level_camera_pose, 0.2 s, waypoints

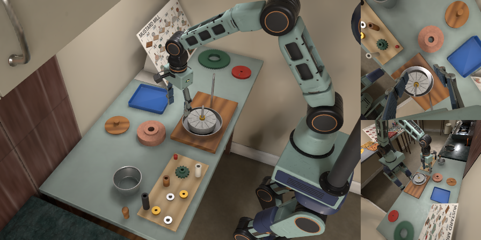R -5 901 959, 1 100 1, -68 0 73, 80. Base. Camera 1070, 0 72 70, 100 0 0
R499725490501600501432500573080 B500500500

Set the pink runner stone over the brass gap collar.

R487731488500600501432500573080
